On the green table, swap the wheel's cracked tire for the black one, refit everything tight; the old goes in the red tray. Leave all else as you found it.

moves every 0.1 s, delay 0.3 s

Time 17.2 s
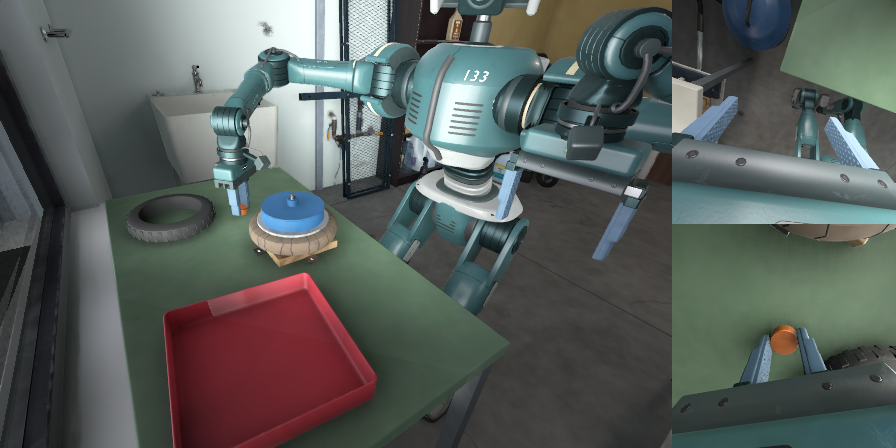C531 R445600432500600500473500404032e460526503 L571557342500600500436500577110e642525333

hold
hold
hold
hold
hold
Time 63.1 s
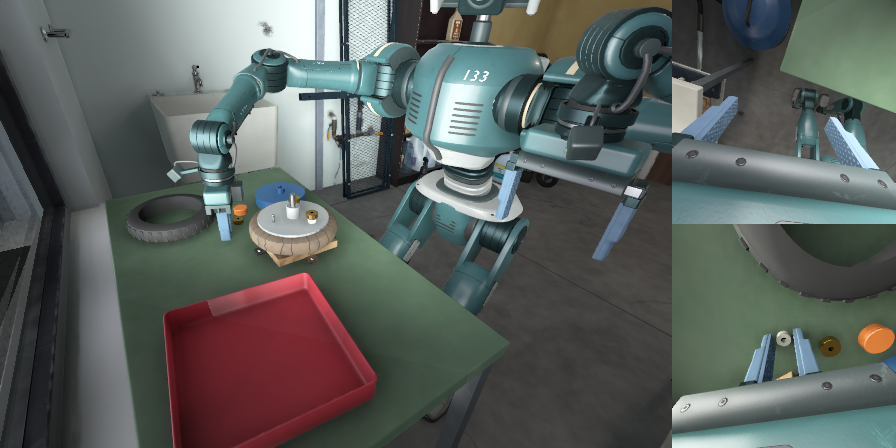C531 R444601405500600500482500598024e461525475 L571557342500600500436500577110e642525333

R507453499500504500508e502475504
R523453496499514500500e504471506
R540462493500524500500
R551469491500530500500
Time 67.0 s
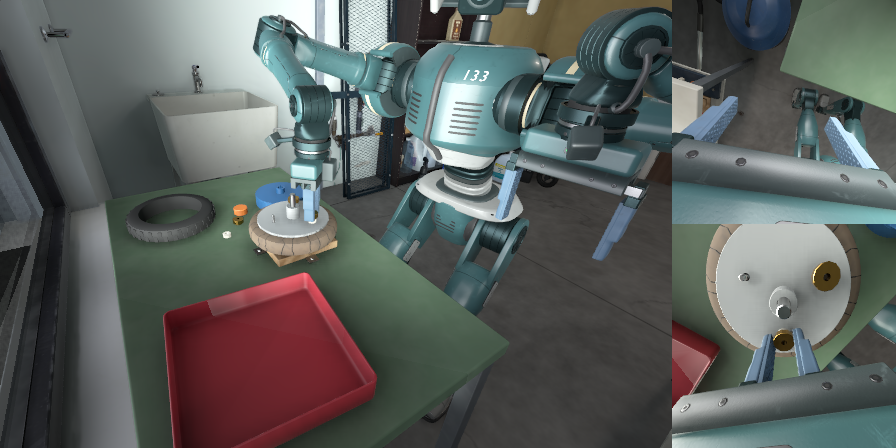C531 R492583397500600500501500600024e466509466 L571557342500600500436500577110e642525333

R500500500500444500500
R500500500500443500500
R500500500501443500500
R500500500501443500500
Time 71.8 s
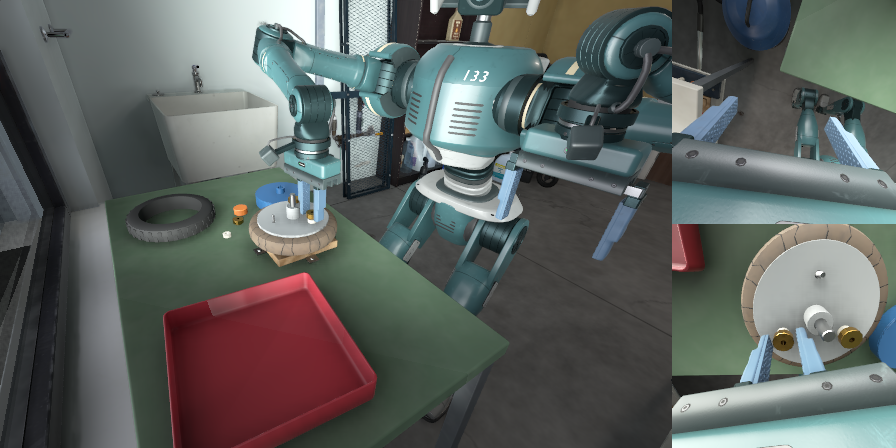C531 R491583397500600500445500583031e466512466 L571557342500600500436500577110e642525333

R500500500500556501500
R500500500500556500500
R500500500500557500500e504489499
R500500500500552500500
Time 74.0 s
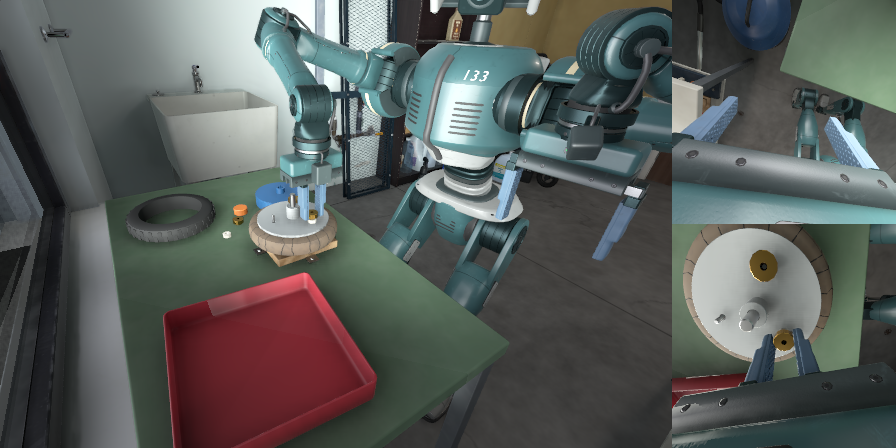C531 R492583397500600500581500559024e468505465 L571557342500600500436500577110e642525333

R500500500501444499500
R500500500501444500500e498505501
R500500500500443500500
R500500500500443500500
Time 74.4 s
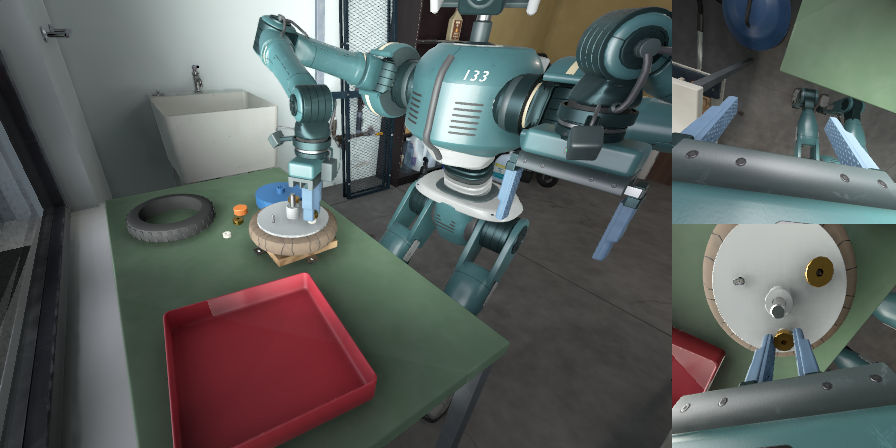C531 R492583397500600500512500599024e466510466 L571557342500600500436500577110e642525333

R500500500500443500500
R500500500500444500500
R500500500501444500500
R500500500501444500500e499504500
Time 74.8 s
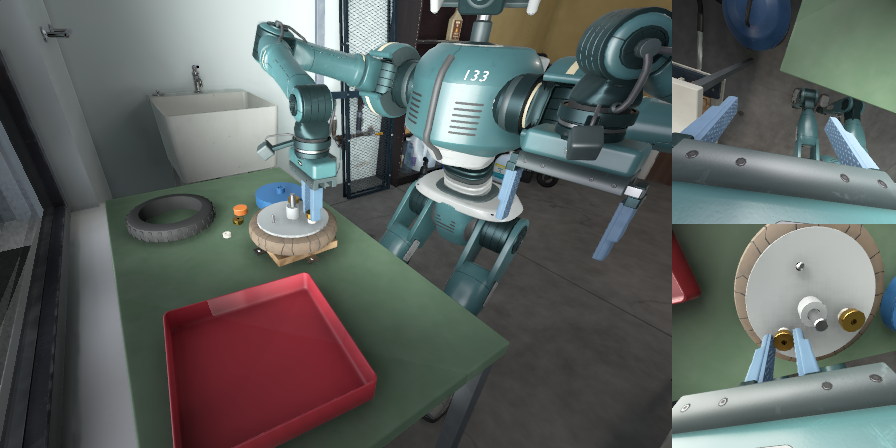C531 R492583397500600500434500575024e465512466 L571557342500600500436500577110e642525333

R500500500500443499500
R500500500500443499500
R500500500500443500500
R500500500500443500500e499504501
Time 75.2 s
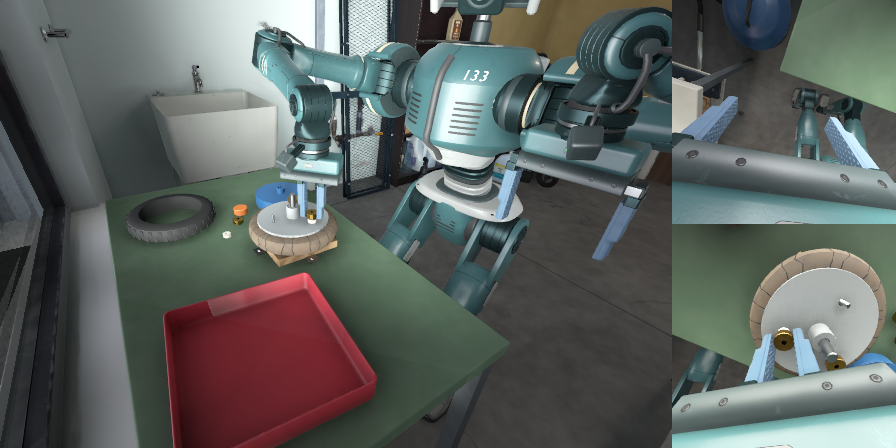C531 R492583397500600500400500502024e465515466 L571557342500600500436500577110e642525333

R500500500501443499500
R500500500501444499500
R500500500500443499500
R500500500500443500500e500502499
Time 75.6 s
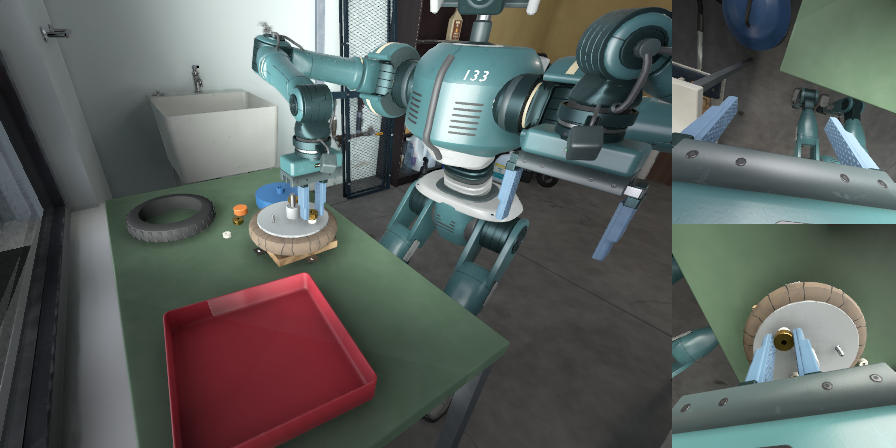C531 R492583397500600500432500427024e464517466 L571557342500600500436500577110e642525333

R500500500500443500500
R500500500500443500500
R500500500501444500500
R500500500501444500500
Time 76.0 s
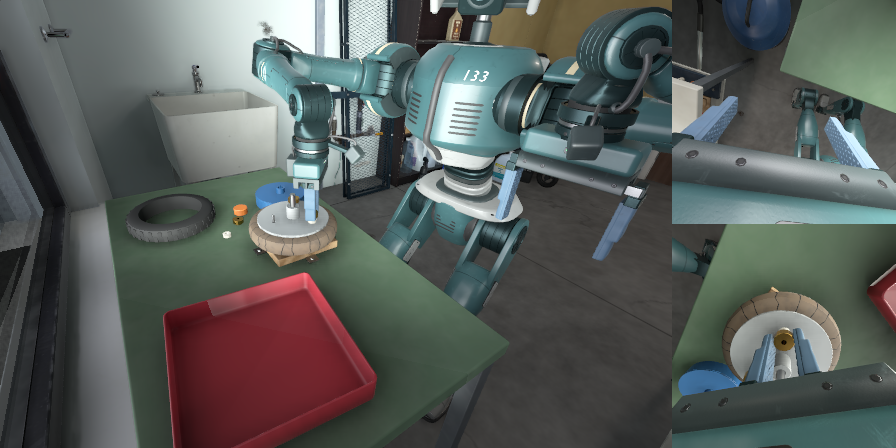C531 R492583397500600500509500400024e464519467 L571557342500600500436500577110e642525333

R500500500500443500500
R500500500500443500500e500501500
R500500500501444499500
R500500500501447499510
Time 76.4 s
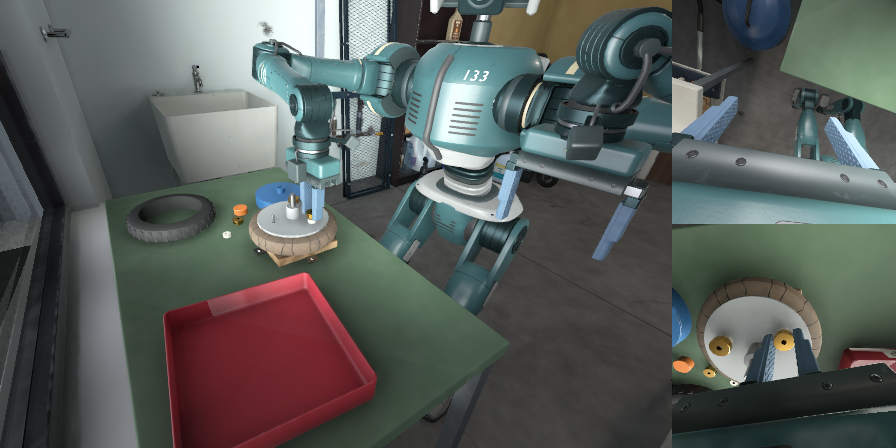C531 R492583397500600500579500439024e463521467 L571557342500600500436500577110e642525333

R500500500500466500507
hold
hold
R501500500500504500500
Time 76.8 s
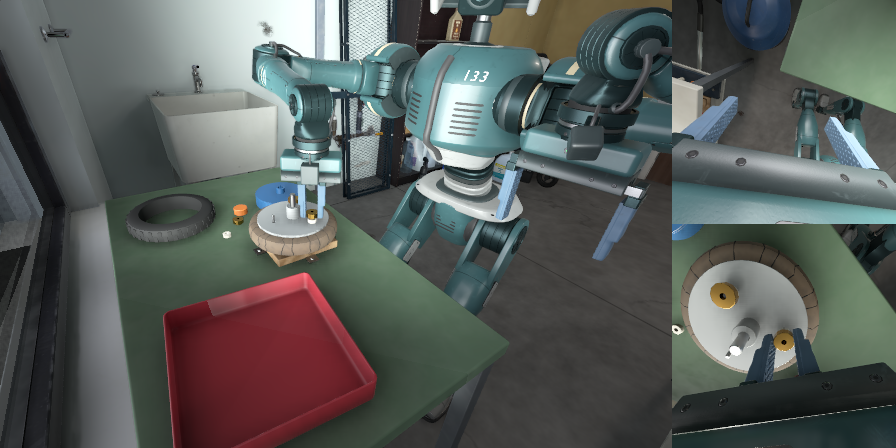C531 R492583397500600500599500513032e463522467 L571557342500600500436500577110e642525333

R500500500500523500500
R500500500500544500500e501494499
R500500500500555500500
R500500500500557500500
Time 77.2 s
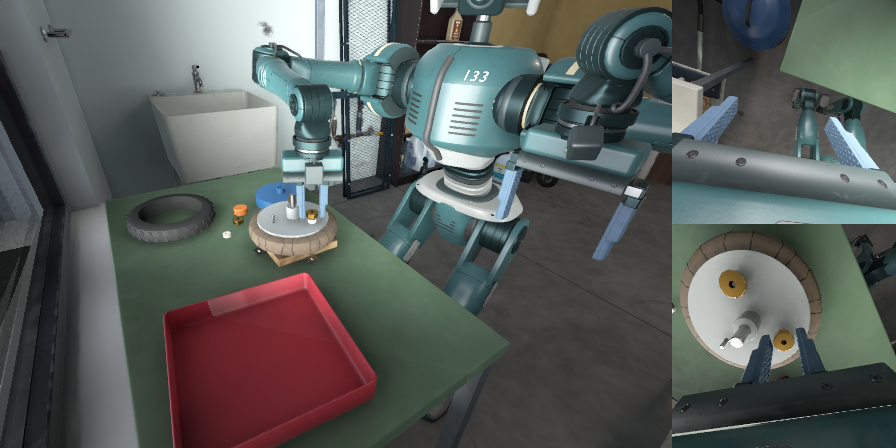C531 R492583397500600500599500511031e463522467 L571557342500600500436500577110e642525333

R500500500500557500500
R500500500500557501500
R500500500500557501500
R500500500499556500500e501494500
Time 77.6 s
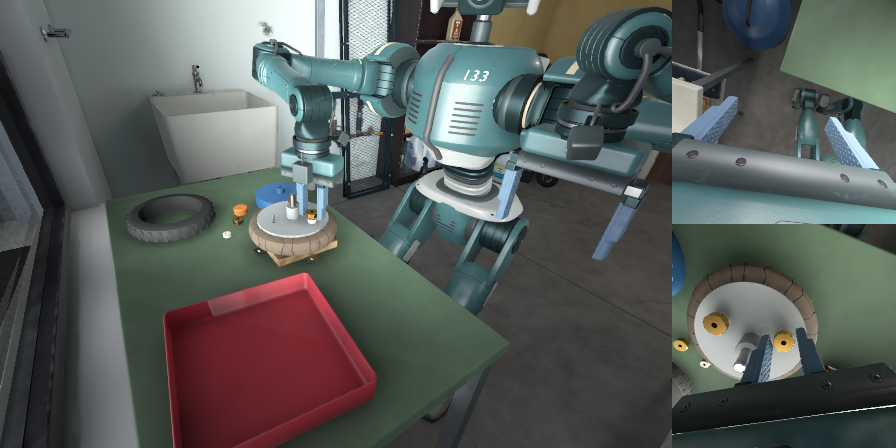C531 R492583397500600500578500437031e464520467 L571557342500600500436500577110e642525333

R500500500499556500500
R500500500500556500500
R500500500500557500500
R500500500500557501500
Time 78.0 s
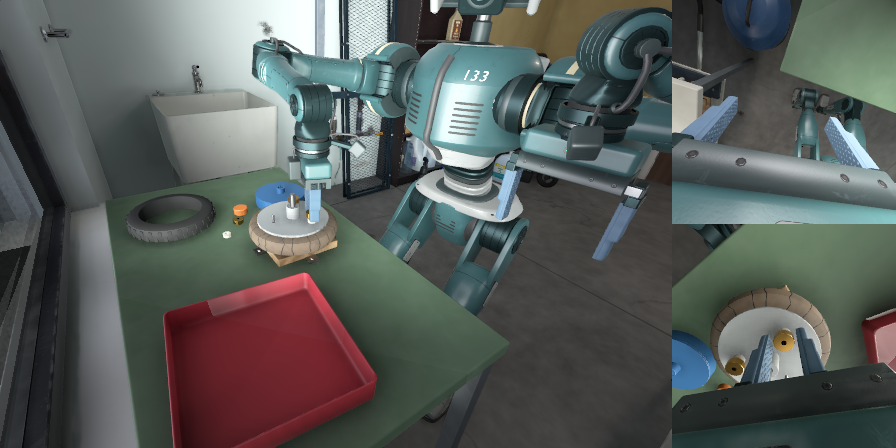C531 R492583397500600500506500400031e464518467 L571557342500600500436500577110e642525333

R500500500500557501500e501494500
R500500500500556500500
R500500500500557500500
R500500500500557500500e502492499
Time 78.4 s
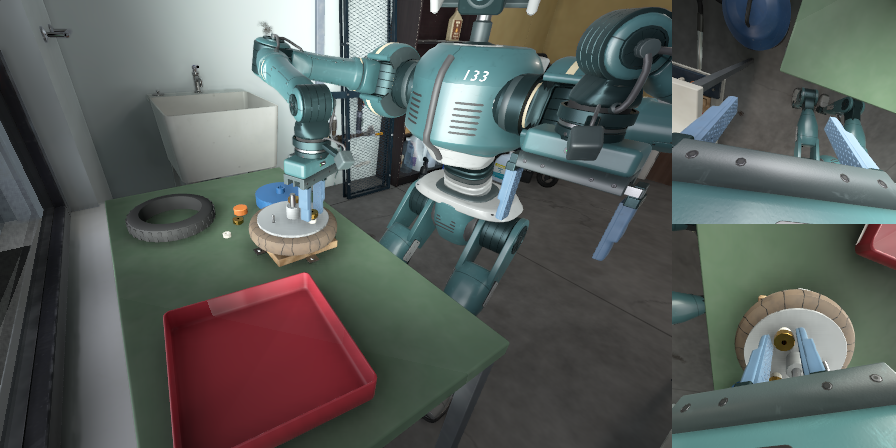C531 R492583397500600500430500429031e464517466 L571557342500600500436500577110e642525333

R500500500500557501500
R500500500500557501500
R500500500499556500500
R500500500499556500500
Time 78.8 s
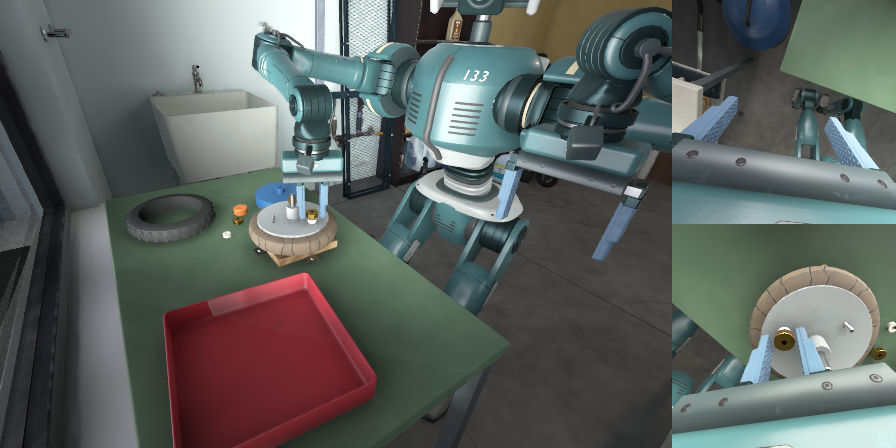C531 R492583397500600500400500505031e465514466 L571557342500600500436500577110e642525333

R500500500500557500500e503490499
R500500500500557501500
R500499500500557501500
R500499500500556500500
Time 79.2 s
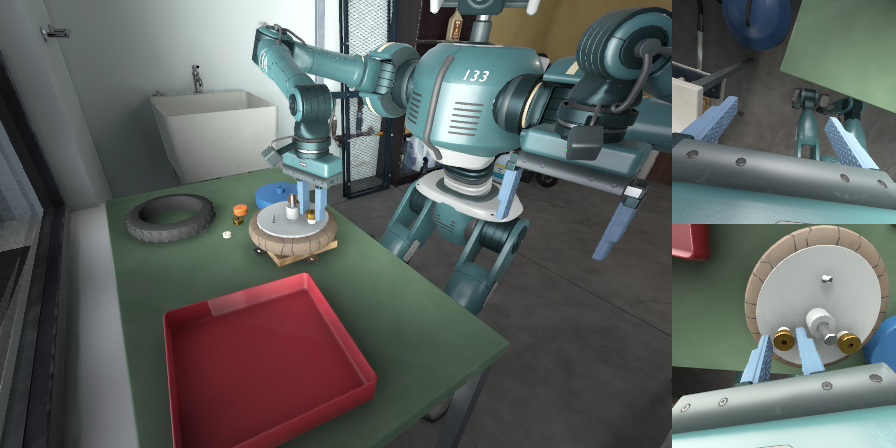C531 R492583397500600500436501577031e466511466 L571557342500600500436500577110e642525333

R499500500500556500500
R500500500500557500500
R500500500500557500500
R500500500500553500500
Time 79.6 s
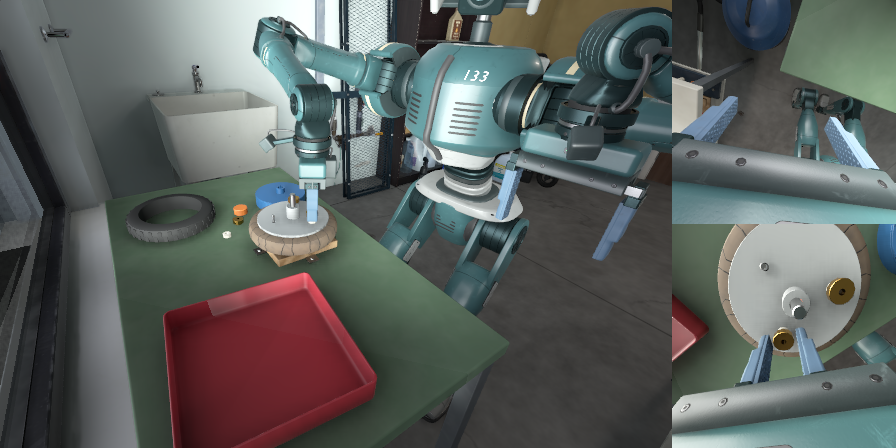C531 R492583397500600500515500599031e467508465 L571557342500600500436500577110e642525333

R500500500500533500500
hold
hold
R500500500500500500493
